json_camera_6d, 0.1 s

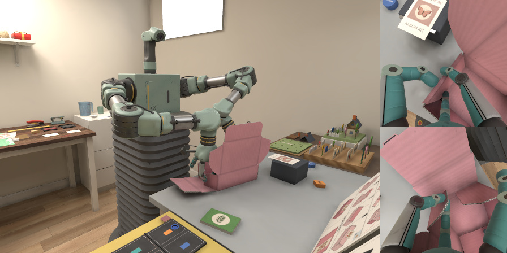R 60 204 882, -4 95 30, 48 -24 84, 63, tips 0 -4 143, 89 52 134, -5 9 144. L 263 136 1002, 56 83 0, 5 -3 -100, 48, tips 0 0 148, 17 -9 108, -69 -33 150. Base. Camera 1236, 1 -97 -22
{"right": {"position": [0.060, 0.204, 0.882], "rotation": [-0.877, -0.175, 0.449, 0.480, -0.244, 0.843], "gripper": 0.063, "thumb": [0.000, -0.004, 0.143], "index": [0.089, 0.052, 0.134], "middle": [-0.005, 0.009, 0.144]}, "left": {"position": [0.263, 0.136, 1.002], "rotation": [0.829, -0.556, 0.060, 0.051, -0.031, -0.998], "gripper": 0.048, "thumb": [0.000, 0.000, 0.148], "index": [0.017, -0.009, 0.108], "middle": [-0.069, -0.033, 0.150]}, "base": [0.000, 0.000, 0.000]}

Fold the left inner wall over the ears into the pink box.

{"right": {"position": [0.059, 0.208, 0.881], "rotation": [-0.876, -0.179, 0.448, 0.480, -0.245, 0.842], "gripper": 0.048, "thumb": [0.000, 0.000, 0.141], "index": [0.089, 0.053, 0.134], "middle": [0.000, -0.001, 0.140]}, "left": {"position": [0.263, 0.138, 1.002], "rotation": [0.832, -0.552, 0.048, 0.039, -0.028, -0.999], "gripper": 0.049, "thumb": [0.001, 0.001, 0.148], "index": [0.017, -0.009, 0.108], "middle": [-0.069, -0.035, 0.150]}, "base": [0.000, 0.000, 0.000]}
